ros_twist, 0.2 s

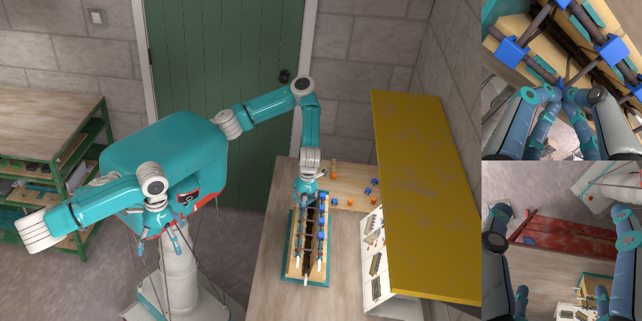R 321 -267 369, 0 1 -100, 0 100 1, 126, tips 0 -73 123, 72 0 123, 0 72 123, -72 0 123. L 406 308 157, 1 -1 -100, 84 54 1, 4, tips 0 9 122, 8 0 121, 0 -9 121, -9 0 121. Base. Camera 1027 -716 1287, -53 58 -62, 73 69 1

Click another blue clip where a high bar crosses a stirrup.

right_twist: {linear: {x: 0.000, y: 0.000, z: 0.000}, angular: {x: 0.00, y: 0.00, z: 0.00}}
right_gripper: {position: 0.126}
right_thumb: {thumb_x: 0.000, thumb_y: 0.000, thumb_z: 0.000}
right_index: {index_x: 0.000, index_y: 0.000, index_z: 0.000}
right_middle: {middle_x: 0.000, middle_y: 0.000, middle_z: 0.000}
right_ring: {ring_x: 0.000, ring_y: 0.000, ring_z: 0.000}
left_twist: {linear: {x: -0.002, y: 0.000, z: -0.016}, angular: {x: 0.00, y: 0.00, z: 0.00}}
left_gripper: {position: 0.000}
left_thumb: {thumb_x: 0.000, thumb_y: -0.045, thumb_z: -0.022}
left_index: {index_x: -0.061, index_y: 0.000, index_z: -0.039}
left_middle: {middle_x: 0.000, middle_y: 0.060, middle_z: -0.038}
left_ring: {ring_x: 0.060, ring_y: 0.000, ring_z: -0.038}
cmd_vel: {linear: {x: 0.000, y: 0.000}, angular: {z: 0.00}}
